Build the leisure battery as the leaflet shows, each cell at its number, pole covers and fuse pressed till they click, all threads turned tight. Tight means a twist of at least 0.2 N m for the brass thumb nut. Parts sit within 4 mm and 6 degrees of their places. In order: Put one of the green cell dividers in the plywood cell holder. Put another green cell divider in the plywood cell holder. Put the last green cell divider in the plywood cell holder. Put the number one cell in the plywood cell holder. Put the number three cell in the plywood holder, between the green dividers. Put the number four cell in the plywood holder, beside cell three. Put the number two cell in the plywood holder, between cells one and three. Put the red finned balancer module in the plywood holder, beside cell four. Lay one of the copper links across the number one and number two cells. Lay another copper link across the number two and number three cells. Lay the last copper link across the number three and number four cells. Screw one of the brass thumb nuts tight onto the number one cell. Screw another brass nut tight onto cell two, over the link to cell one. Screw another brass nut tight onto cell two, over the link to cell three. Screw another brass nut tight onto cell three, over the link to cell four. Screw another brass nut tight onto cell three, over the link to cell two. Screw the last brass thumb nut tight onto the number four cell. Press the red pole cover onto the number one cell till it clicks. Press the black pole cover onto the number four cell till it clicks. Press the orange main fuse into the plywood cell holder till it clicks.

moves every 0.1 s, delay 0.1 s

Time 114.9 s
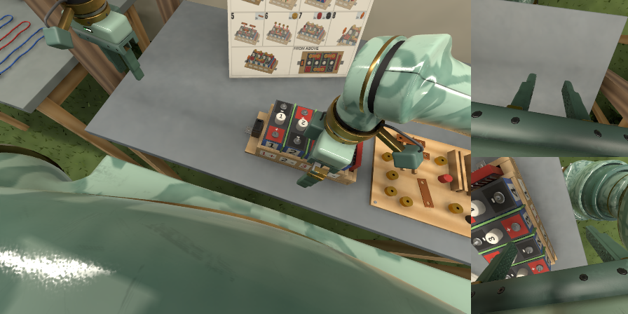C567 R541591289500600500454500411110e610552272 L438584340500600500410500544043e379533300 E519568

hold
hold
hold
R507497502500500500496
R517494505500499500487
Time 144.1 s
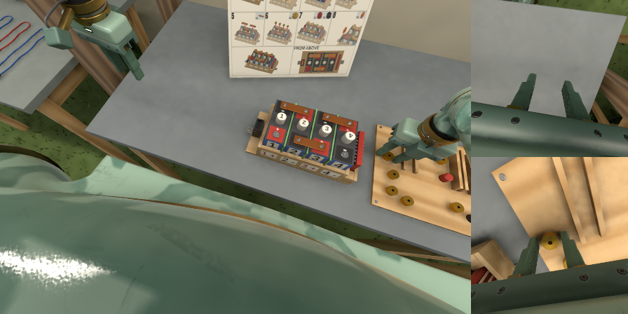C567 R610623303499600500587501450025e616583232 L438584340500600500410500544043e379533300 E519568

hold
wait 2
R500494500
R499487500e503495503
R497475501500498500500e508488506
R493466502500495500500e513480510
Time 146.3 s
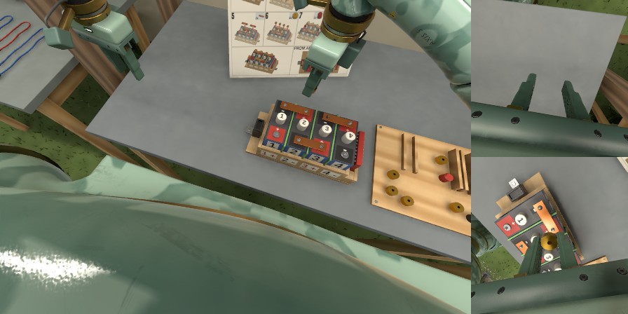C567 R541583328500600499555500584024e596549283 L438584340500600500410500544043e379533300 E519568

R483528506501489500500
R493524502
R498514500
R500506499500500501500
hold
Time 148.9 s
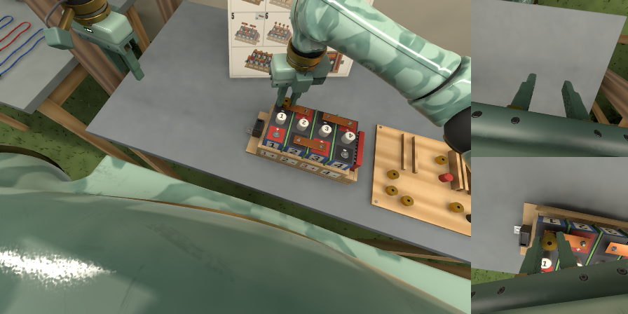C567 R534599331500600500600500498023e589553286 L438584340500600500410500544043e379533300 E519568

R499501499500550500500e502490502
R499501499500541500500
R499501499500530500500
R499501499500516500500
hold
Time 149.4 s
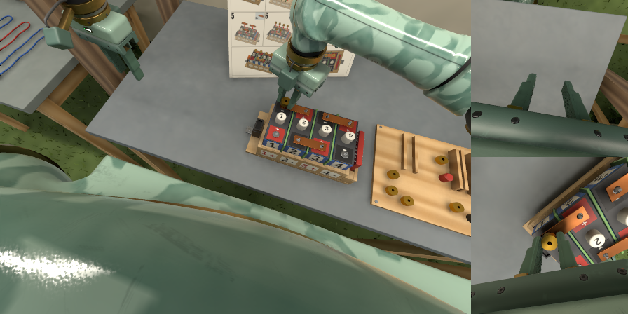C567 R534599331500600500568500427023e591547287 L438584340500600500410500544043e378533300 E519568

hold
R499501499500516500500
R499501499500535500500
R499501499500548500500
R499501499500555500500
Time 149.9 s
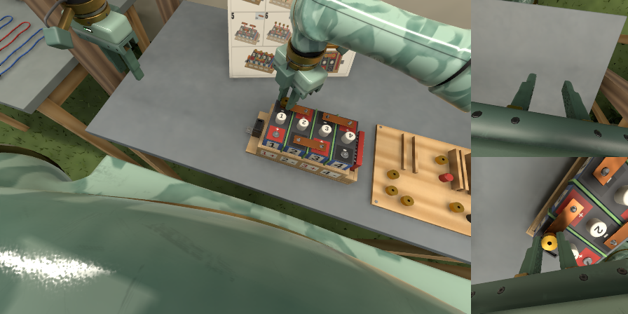C567 R534599331500600500544500410023e591545287 L438584340500600500410500544043e378533300 E519568

R499501500500558500500
R499501500500558500500
R499501500500558500500e500488501
R499501500500559500500
R500501500500559500500
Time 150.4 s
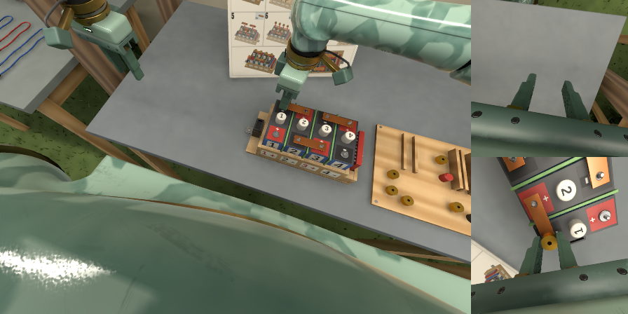C567 R534599331500600500443500418023e591536288 L438584340500600500410500544043e378533301 E519568

R500501500500559500500
R500501500500559500500
R500501500501559500500
R500501500500558499500
R500501500500558499500
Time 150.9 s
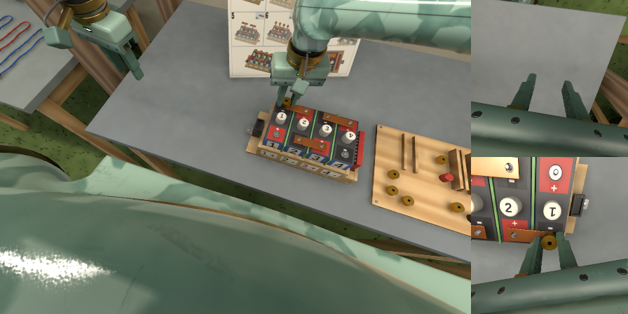C567 R534599331500600500401500513023e590527288 L438584340500600500410500544043e379533300 E519568

R501501500500559500500
R501501500500559499500
R501501500500559499500
R501501500500557499500
R501501499500547499500
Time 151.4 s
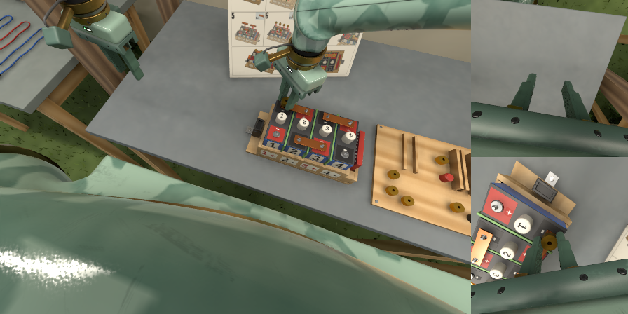C567 R534599331500600500465500594023e587518289 L438584340500600500410500544043e379533300 E519568

R501501499500534499500e484477499
R501501499500518499500e484478499
hold
R501501499
hold
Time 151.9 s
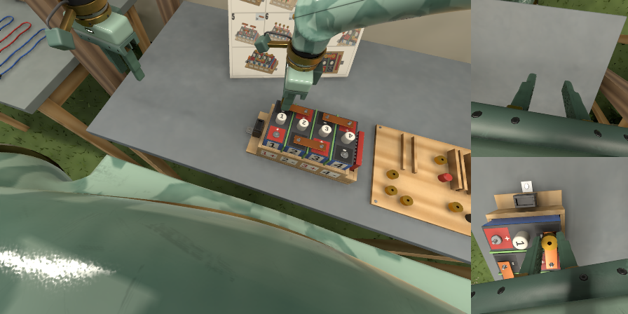C567 R534599331500600500518500598023e581509289 L439584340500600500410500544043e379534301 E519568

R501501499500499500511
hold
hold
hold
R499499500500497499500
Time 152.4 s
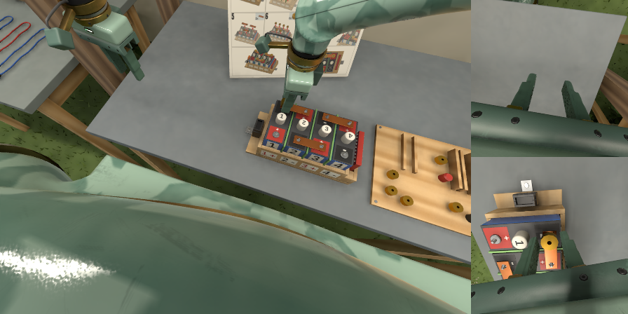C567 R534600331500600500517500599034e581510288 L438584340500600500410500544043e379534300 E519568

R500499500500484499500
R500500499500468500500
R500500499500455501500
R500499499500447500500
R500499500500444500500
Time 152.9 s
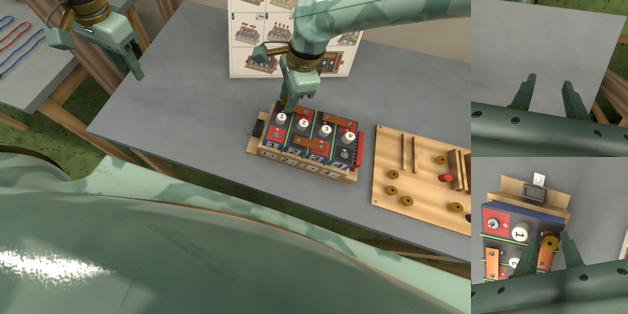C567 R534599331500600500476500597034e584513289 L438584340500600500410500544043e379534300 E519568

R500500500500444500500
R500500500500445500500
R500500500500444500500
R500500500500444500500
R500500499499444500500
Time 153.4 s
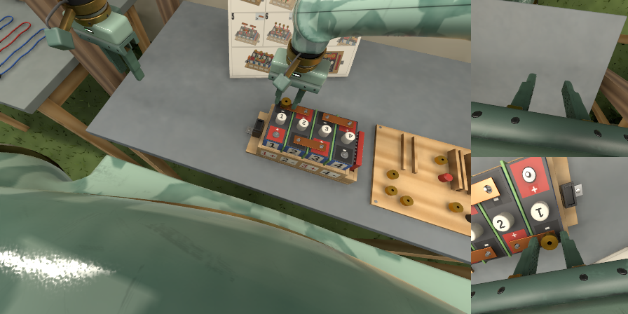C567 R534599331500600500404500528034e589523289 L438584340500600500410500544043e379534300 E519568

R500499499500444500500
R500499500500444500500
R499500500500444500500
R499500500500444500500
R500500499500444500500
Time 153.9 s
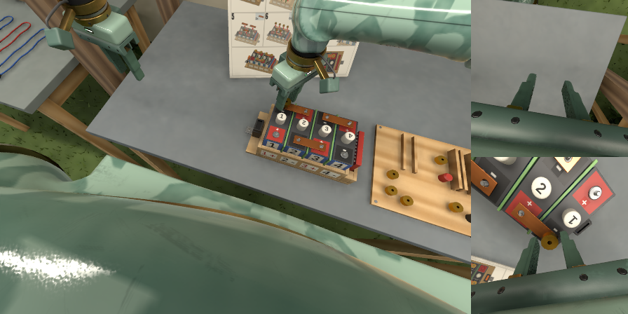C567 R534599331500600500427500431034e591532288 L438584340500600500410500544043e379534300 E519568

R500499499500444500500
R500499500500444500500
R500500500500444500500
R500500500500444500500
R500500500500444500500
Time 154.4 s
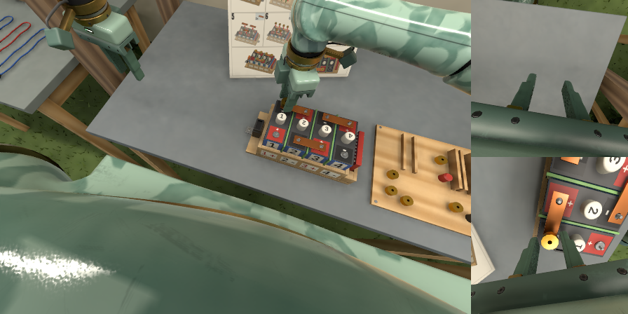C567 R534599331500600500522500403034e591540288 L438584340500600500410500544043e379534300 E519568

R500500499500444500500
R500500499500444500500
R500499500501444500500
R499499500500444500500
R499500499500443500500
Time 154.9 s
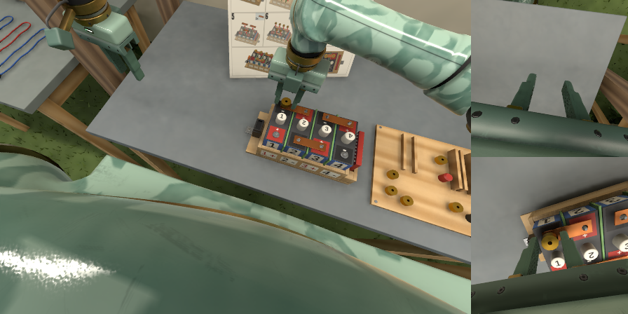C567 R534599331500600500595500470034e591548287 L438584340500600500410500544043e379534300 E519568

R500500499500445500500
R500500500500455500500
R500499500500468500466
R500499500500483500500e498508499
hold
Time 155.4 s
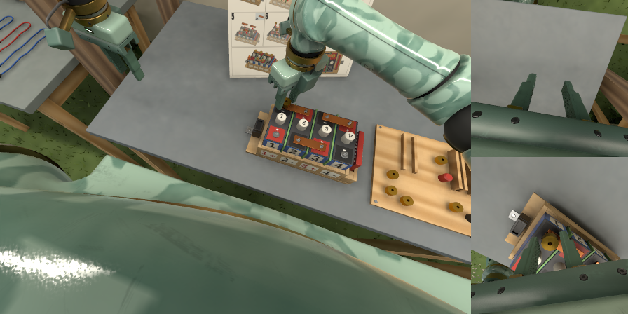C567 R534599331500600500584500554024e589554286 L438584340500600500410500544043e379534300 E519568

hold
R500500499500503500500
R500500499500516500500
R500500499500532500500
R499500499500545500500
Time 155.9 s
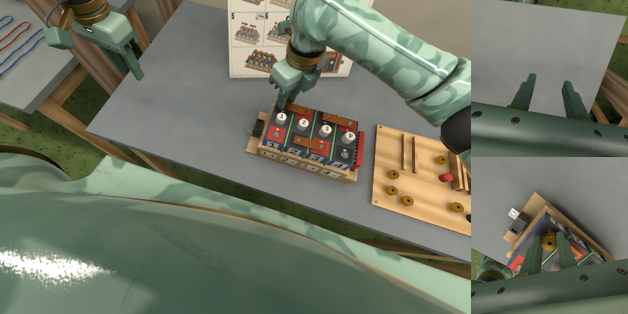C567 R534599331500600500587500550023e589554286 L438584340500600500410500544043e379533300 E519568

R499500499500553500500
R499500499500555500500
R499500499500556500500
R499500499500556500500
R499500499500556500500
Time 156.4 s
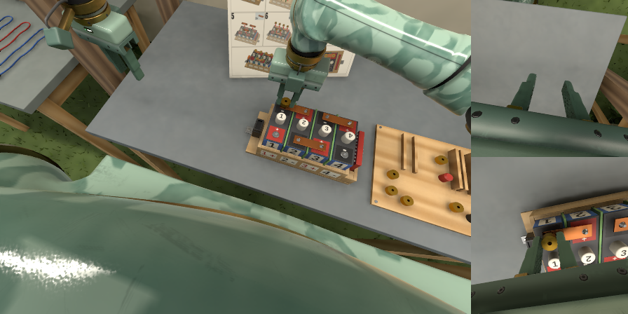C567 R534599331500600500592500460023e591547287 L438584340500600500410500544043e378533300 E519568

R499500499500555500500
R499500499500556500500e500488502
R499500499500556500500
R498500500500555500500
R498500500500556500500
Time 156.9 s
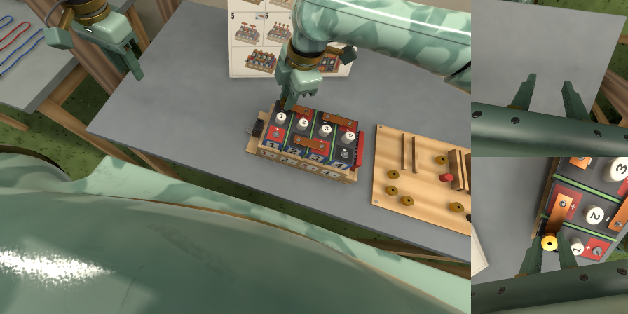C567 R534599331500600500512500401023e591539288 L438584340500600500410500544043e378533300 E519568

R498500500500556500500
R498500500500556500500
R499500500500556500500
R499500501500556500500
R499500501500555499500
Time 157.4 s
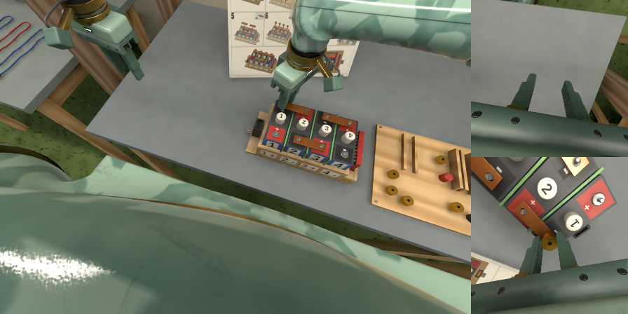C567 R534599331500600500420500439023e591530288 L438584340500600500410500544043e378533301 E519568

R499500501500556499500
R499500501501556499500
R499500501501555499500
R500500501500556500500
R500500501500556500500
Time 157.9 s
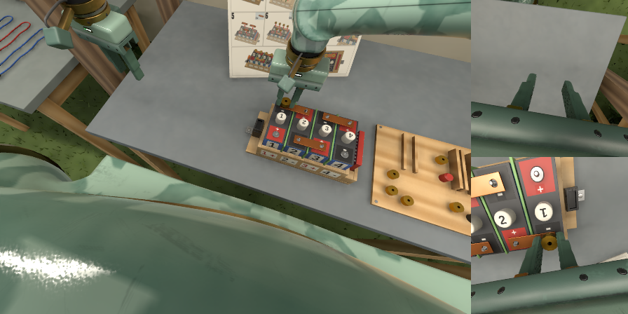C567 R533599331500600500407500537023e588521289 L438584340500600500410500544043e379533301 E519568

R500500501500556499500
R500500501500555499500
R500500500500553499500
R501500500500544499500
R501500500500532499500
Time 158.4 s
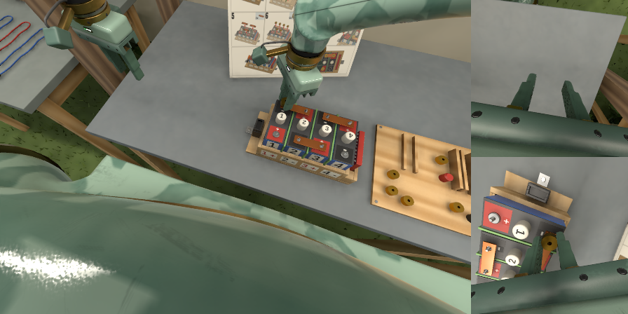C567 R533599331500600500483500599023e583512289 L438584340500600500410500544043e379533300 E519568

R501500500500517499500
R501500500500506499500
hold
hold
R501500500500500500511
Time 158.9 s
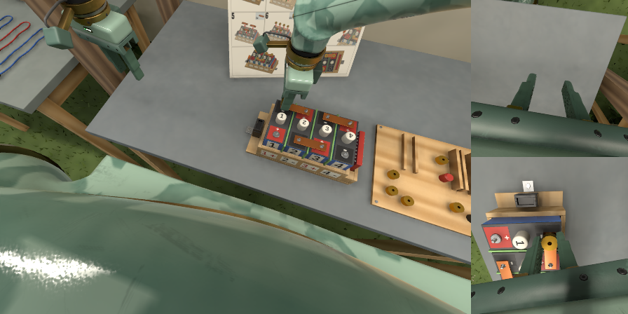C567 R533599331500600500514500599023e581509288 L438584340500600500410500544043e379533300 E519568

hold
hold
hold
R499500499500491499500
R499500499500475500500
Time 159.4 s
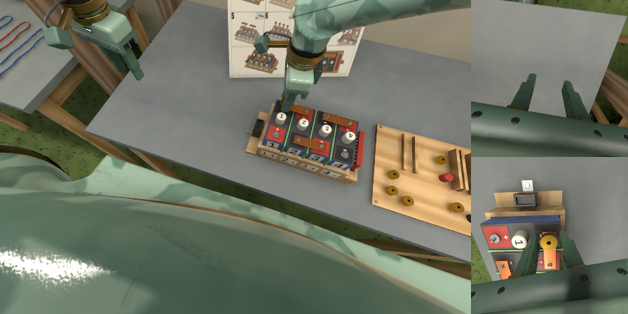C567 R534599331500600500514500599034e581509288 L438584340500600500410500544043e379533300 E519568

R500499499500461500500
R501499500500451500500
R500500500500445500500
R499500499500444500500
R500500499500444500500
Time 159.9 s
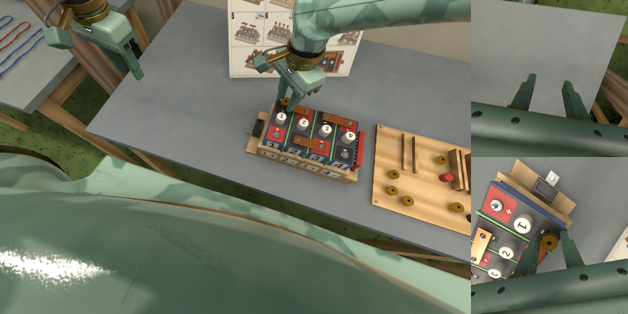C567 R533599331500600500444500583034e585516289 L438584340500600500410500544043e378533300 E519568

R500500500499444500500
R500500500499444500500
R500499500500444501500
R500499499500444501500
R501500499500445500500
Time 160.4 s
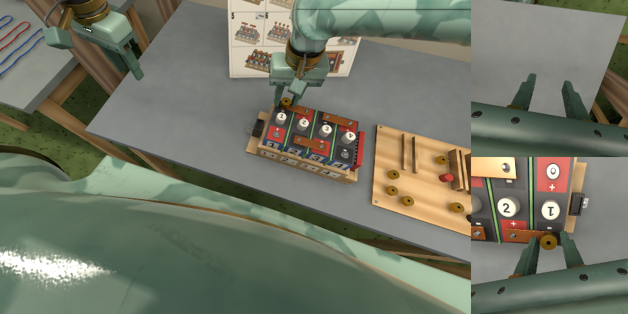C567 R533599331500600500400500493034e589526288 L438584340500600500410500544043e379533300 E519568

R500500499500444500500
R499500500500443500500
R500500500500444500500
R500500499500445500500
R500499499500444500500
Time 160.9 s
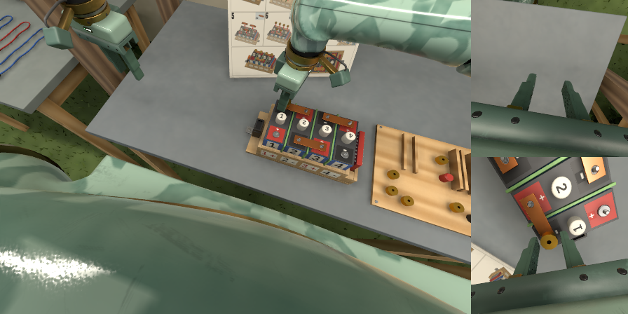C567 R533599331500600500455500411034e591535288 L438584340500600500410500544043e379533300 E519568

R500499500501444500500
R500500500500444500500
R500500499500444500500
R500500499500444500500
R501500500500444500500
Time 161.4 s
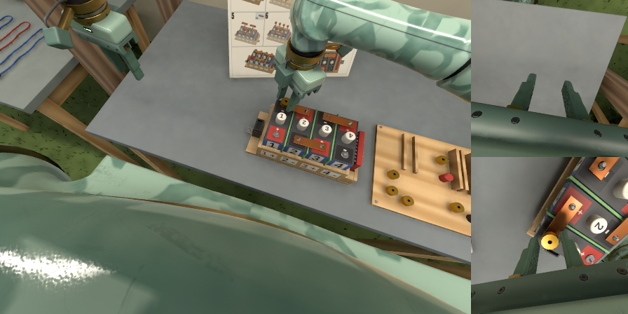C567 R533599331500600500554500416034e591543287 L438584340500600500410500544043e379533300 E519568

R500500500500444500500
R500500500501444500500
R500499499501444500500
R500499499500444500500
R499500500500450500500
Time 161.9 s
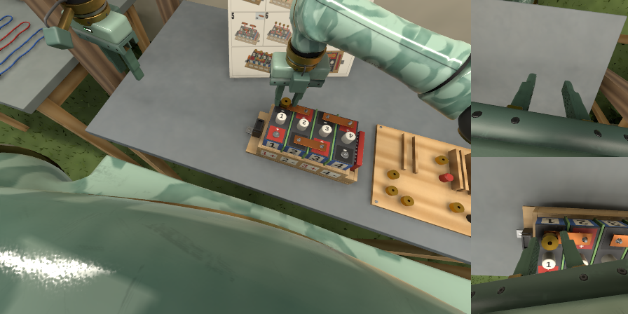C567 R534599331500600500600500505034e590550286 L438584340500600500410500544043e379533300 E519568

R499500500500461500500
R500500499500476500500
R500500499500490500500
hold
R500499500500500500500
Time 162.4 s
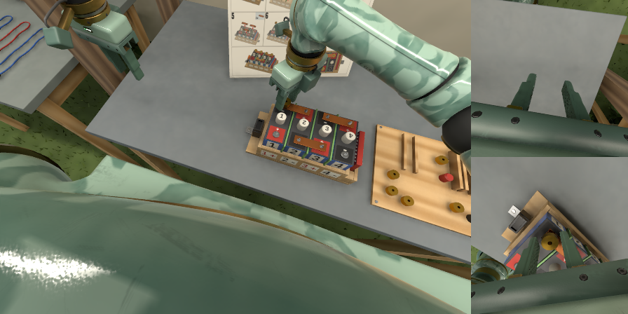C567 R534599331500600500580500560034e589555285 L438584340500600500410500544043e379533300 E519568

R500499500500500500466
hold
hold
hold
R500500499500509500500e500501500
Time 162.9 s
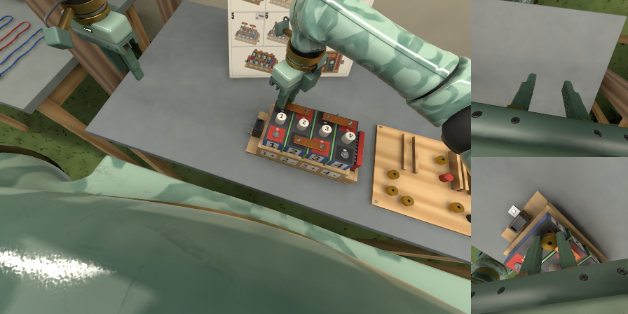C567 R534599331500600500580500561023e589555286 L438584340500600500410500544043e379533300 E519568

R500500499500524500500
R500500499500539500500
R500500499500549500500
R500500499500553500500
R500500499500555500500
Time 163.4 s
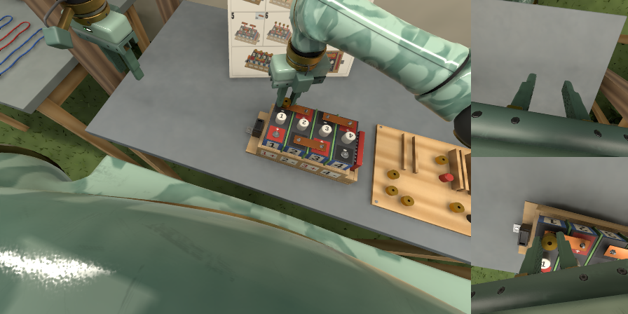C567 R534599331500600500600500503023e590551286 L438584340500600500410500544043e378533300 E519568

R499500499500556500500
R499500499500556500500e501488502
R499500499500556500500
R499500499500556500500
R499500499500556500500
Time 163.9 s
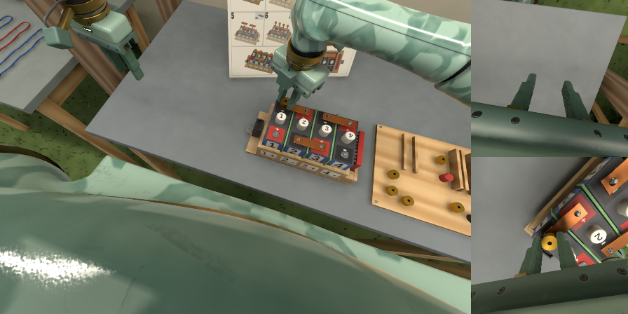C567 R534599331500600500554500416023e591543287 L438584340500600500410500544043e378533300 E519568

R498500499500556500500
R498500500500555500500
R498500500500556500500
R498500500500556500500
R498500500500555500500
